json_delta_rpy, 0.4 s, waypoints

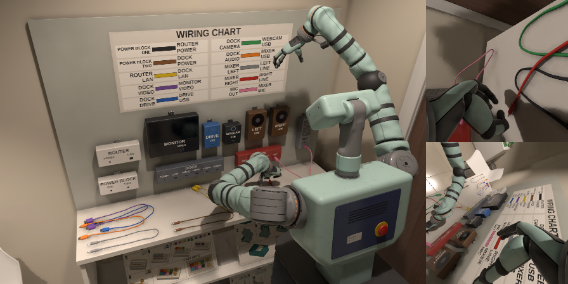R 534 -82 606, 44 -29 -85, 27 94 -19, 81, tips 13 -10 103, 18 89 104, 3 90 105. L 568 -83 37, 53 -11 -84, 18 98 -1, 7, tips 15 -25 90, 15 -54 91, 5 -36 62. Base. Camera -502 631 921, 82 -31 -48, -35 -93 1

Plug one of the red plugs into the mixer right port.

{"right": {"position": {"x": 0.3, "y": -0.3, "z": -0.2}, "thumb": {"thumb_x": -0.1, "thumb_y": 0.1, "thumb_z": 0.0}, "index": {"index_x": 0.0, "index_y": -0.1, "index_z": 0.0}}, "left": {"position": {"x": -3.5, "y": 0.1, "z": 7.0}, "rotation": {"roll": 2.3, "pitch": 12.4, "yaw": 0.2}, "index": {"index_x": 0.0, "index_y": 0.0, "index_z": -0.1}, "middle": {"middle_x": 0.0, "middle_y": -0.1, "middle_z": 0.2}}, "base": {"forward": 0.0, "left": 0.1, "turn_left": 0.0}}
